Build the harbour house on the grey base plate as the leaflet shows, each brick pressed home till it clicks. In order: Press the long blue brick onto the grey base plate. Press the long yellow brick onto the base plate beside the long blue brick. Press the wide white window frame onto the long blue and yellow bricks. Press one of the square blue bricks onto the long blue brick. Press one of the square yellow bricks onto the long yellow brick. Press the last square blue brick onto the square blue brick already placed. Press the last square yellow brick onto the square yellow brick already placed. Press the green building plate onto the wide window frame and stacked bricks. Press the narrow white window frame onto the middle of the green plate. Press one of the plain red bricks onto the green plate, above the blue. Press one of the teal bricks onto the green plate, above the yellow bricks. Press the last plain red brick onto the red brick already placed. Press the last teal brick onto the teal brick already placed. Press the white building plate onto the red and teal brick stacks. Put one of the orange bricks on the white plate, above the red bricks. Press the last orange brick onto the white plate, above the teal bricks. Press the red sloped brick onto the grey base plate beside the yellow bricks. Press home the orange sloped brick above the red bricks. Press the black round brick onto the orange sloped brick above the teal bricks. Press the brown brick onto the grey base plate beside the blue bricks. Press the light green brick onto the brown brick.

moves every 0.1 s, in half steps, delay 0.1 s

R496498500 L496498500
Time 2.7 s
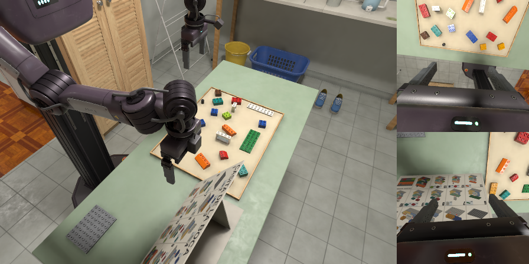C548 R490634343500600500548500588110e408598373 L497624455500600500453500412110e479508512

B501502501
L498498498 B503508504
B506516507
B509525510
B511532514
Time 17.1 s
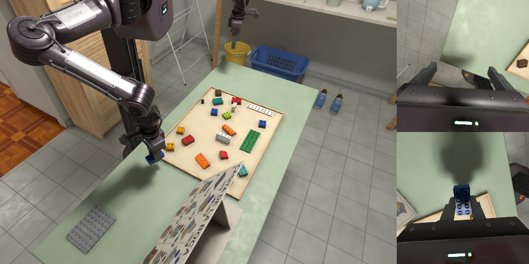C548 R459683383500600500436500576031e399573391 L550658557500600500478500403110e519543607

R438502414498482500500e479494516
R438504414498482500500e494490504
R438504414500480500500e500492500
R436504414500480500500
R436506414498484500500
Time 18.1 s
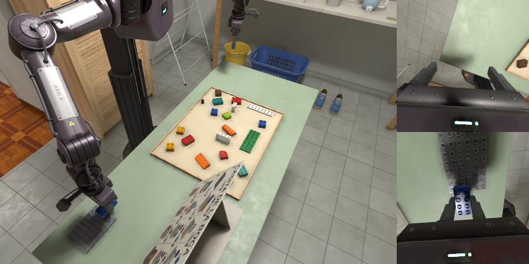C548 R424689335500600500416500555031e402571389 L550658557500600500478500403110e519543607

R478518474
R487516487
R494508496
R498502500
hold
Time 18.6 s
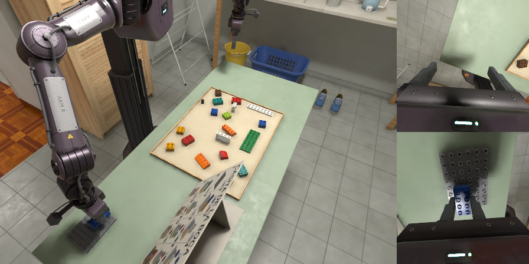C548 R421693331500600500416500555031e406573386 L550658557500600500478500403110e519543608

hold
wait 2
R500498504
hold
R498496504
hold
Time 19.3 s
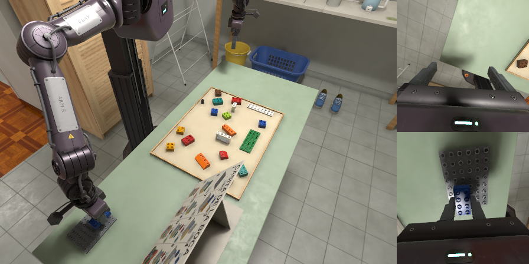C548 R422693331500600500416500555031e406573387 L550658557500600500478500403110e519543608

R498498502
hold
R502500500500498500500
R504502496500496500500
R504504496500496500500
R502504500
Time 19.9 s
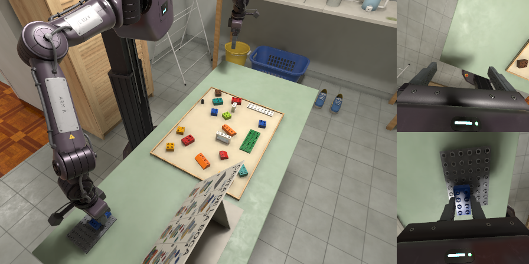C548 R422693330500600500415500553031e407574386 L550658557500600500478500403110e519543608

R500502502
R498502502
R498502502
R498502502
R498504502
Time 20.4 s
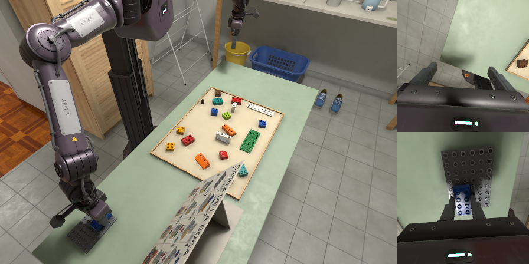C548 R422695330500600500415500553031e408574385 L550658557500600500478500403110e519543608

R500508502e515498491
R500512500e521498490
R500520500e524502492
R500522500
hold
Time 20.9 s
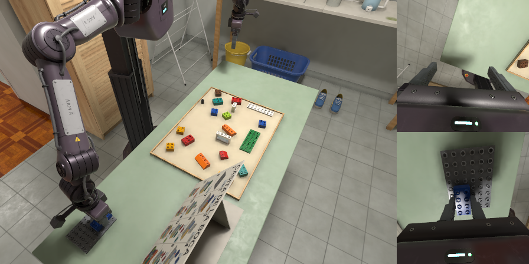C548 R422696330500600500415500553031e411574384 L550658558500600500478500403110e519543607

R500512502
R500504502
R500500502
hold
R498500502
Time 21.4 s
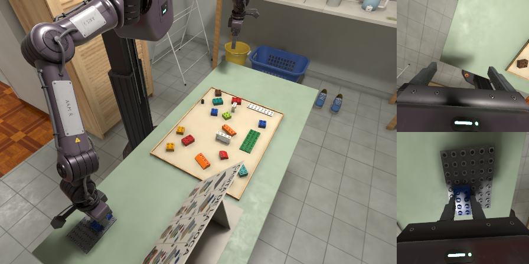C548 R422696330500600500415500553031e410573384 L550658557500600500478500403110e519543607

hold
hold
R498500502500500500523
hold
hold
hold
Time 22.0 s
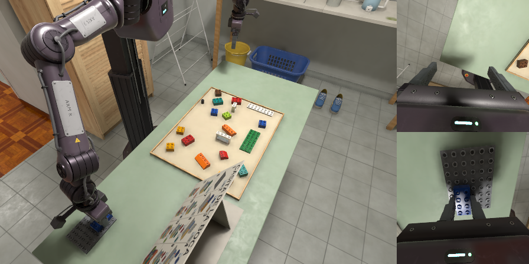C548 R422696330500600500415500553043e410573384 L550658557500600500478500403110e519543607

R500498502
hold
R502488504
R506470506
R527460514500496500500
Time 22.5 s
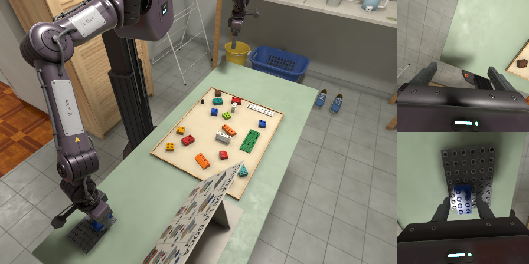C548 R423693330500600500415500553054e409572385 L550658557500600500478500403110e518543608

R558464528502490500500
R587474538502478500500
R603482543500462500500
R611486544500448500500
R614488546500442500500
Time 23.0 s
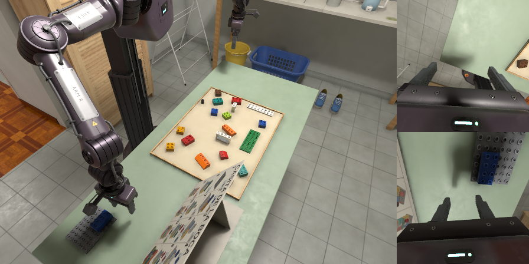C548 R444687338500600500405500532054e408570385 L550658557500600500478500403110e519543607

R612490546500440500500
R610490546500440498500
R609490544500440498500
R611490544500440500500
R612492546500440500500
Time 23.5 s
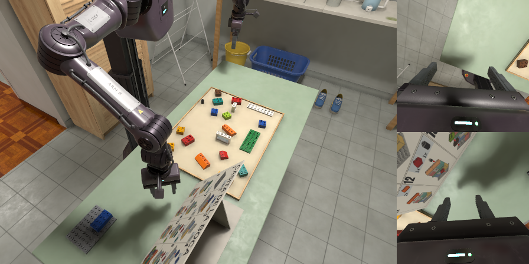C548 R479684351500600500405500469054e423574380 L550658557500600500478500403110e518543608

R612492546500440500500
R609492544500442500500e587518490
R607494544500446500500
R601496541500454498500
R587502538500466500500
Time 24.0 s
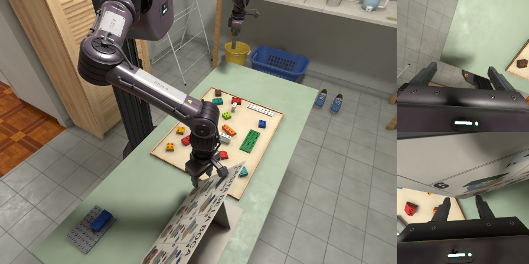C548 R509683363500600500434500425054e445579378 L550658557500600500478500403110e519543608

R575506533500480500500
R560510526500490500500
R545516519
R525520510
R510514505
